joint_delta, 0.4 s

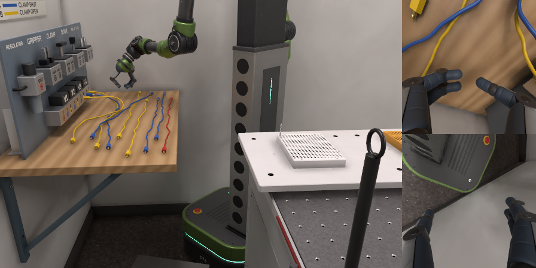R joints 1 -30 44 -23 -29 -10, 5 -217 624, 37 16 -92, 78 48 40, 126, tips 0 -75 146, 12 74 147, -12 74 147. L joints -2 3 86 -48 -79 -89, 524 303 917, 14 13 -98, 15 98 15, 22, tips 0 20 130, 12 -19 131, -12 -19 131. Torso joints 799. Base. Camera -998 1221 1346, 67 -65 -37, -70 -71 -1

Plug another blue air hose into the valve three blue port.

R500500500499500500500t500500500i500500500m500500500 L457441560573617399501t500500500i500500500m500500500 B500500500
